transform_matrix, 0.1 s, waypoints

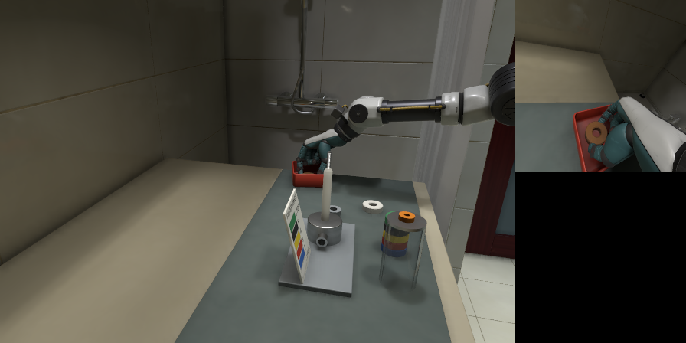R 562 -593 30, 27 26 -93, 70 -71 0, 24, tips 15 20 124, 15 73 125, 6 45 63, -10 43 56, -22 42 51. Base. Camera 718 346 410, -2 -93 -37, -100 2 -1
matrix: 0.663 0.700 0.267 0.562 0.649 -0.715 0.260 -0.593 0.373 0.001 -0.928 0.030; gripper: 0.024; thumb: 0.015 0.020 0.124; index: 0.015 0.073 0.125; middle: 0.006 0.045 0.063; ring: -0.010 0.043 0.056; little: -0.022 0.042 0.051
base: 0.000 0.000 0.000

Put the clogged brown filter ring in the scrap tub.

matrix: 0.663 0.699 0.267 0.562 0.649 -0.715 0.260 -0.593 0.372 0.001 -0.928 0.030; gripper: 0.010; thumb: 0.014 0.020 0.124; index: 0.015 0.072 0.125; middle: 0.006 0.045 0.062
base: 0.000 0.000 0.001
